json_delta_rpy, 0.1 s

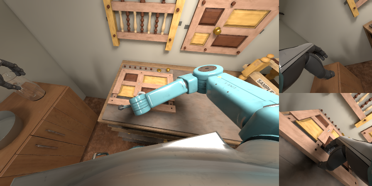R 382 -75 54, -1 -2 -100, 93 -35 0, 39, tips 14 20 124, 21 73 125, 4 74 126. L 470 421 286, 21 2 -98, -97 -10 -21, 54, tips 15 -12 125, 21 -81 126, 4 -82 125. Base. Head -11 55. Camera 115 -14 567, 56 -11 -82, -20 -98 0

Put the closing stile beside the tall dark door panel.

{"right": {"position": {"x": 0.1, "y": 0.6, "z": -1.4}, "grip": 0.25, "thumb": {"thumb_x": 1.7, "thumb_y": 0.0, "thumb_z": 0.0}}}
